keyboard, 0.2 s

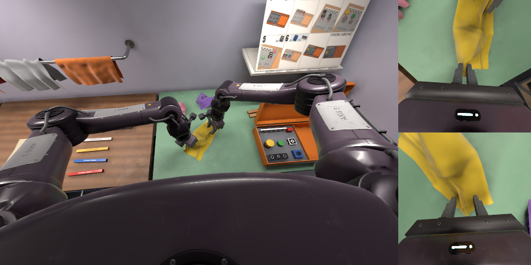R 69 682 383, -15 99 -7, -43 0 90, 40. L -55 622 272, 10 99 14, 81 0 -59, 9. Base. Head -6 62. Camera 709, 0 88 47, 100 0 0

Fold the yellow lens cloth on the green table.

R> d1 r8 L> a7 r11 w4 x4
